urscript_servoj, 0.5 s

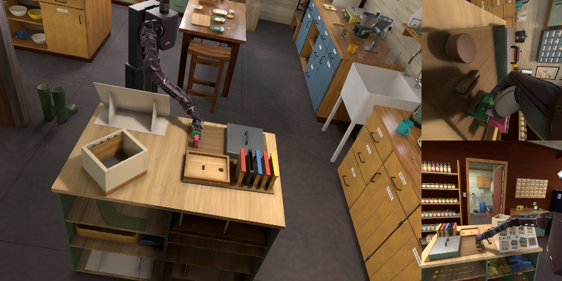R joints 68 47 -101 67 16 -28 31, 642 -347 48, 36 -58 -73, 84 54 0, 5, tips 13 26 104, 13 50 105, 5 37 59, -8 34 53, -17 33 48. Torso joints 764. Base. Camera 1388 -1683 1327, -33 68 -65, 82 55 17
servoj([1.1883, 0.8142, -1.7596, 1.1767, 0.2725, -0.4932, 0.5442])
rq_move(238)
set_thumb([0.013, 0.026, 0.104])
set_index([0.013, 0.050, 0.105])
set_middle([0.005, 0.037, 0.059])
set_ring([-0.008, 0.034, 0.053])
set_little([-0.017, 0.033, 0.048])
set_torso([0.764])
set_base([0.000, 0.000, 0.0000])

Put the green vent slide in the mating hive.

servoj([1.2163, 0.8325, -1.7691, 1.2136, 0.3019, -0.5120, 0.5218])
rq_move(255)
set_thumb([0.014, 0.034, 0.102])
set_index([0.014, 0.042, 0.102])
set_middle([0.005, 0.037, 0.054])
set_ring([-0.009, 0.034, 0.049])
set_little([-0.017, 0.033, 0.044])
set_base([0.000, 0.000, 0.0001])
